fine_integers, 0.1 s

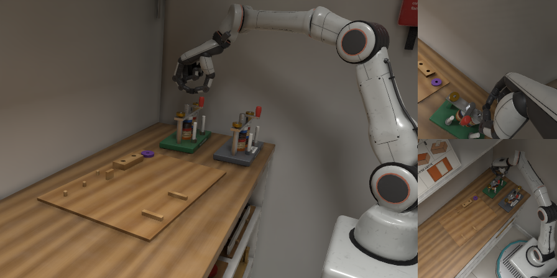R 731 -151 1035, -1 1 -100, 98 19 -1, 3, tips 24 49 154, 26 82 156, 9 64 89, -14 60 80, -31 59 73. Base. Camera 168 930 1276, 39 -87 -31, -90 -43 9
73074,-15145,103495,-19931,-24109,9,288,2438,4920,15388,2556,8231,15636,945,6446,8896,-1401,5994,7982,-3088,5935,7257,0,0,0

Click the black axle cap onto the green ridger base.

73611,-16341,100788,-20190,-24029,-17,0,2533,5559,15158,2676,7526,15306,947,6455,8898,-1419,6028,7944,-3031,5931,7254,-1,-8,-2
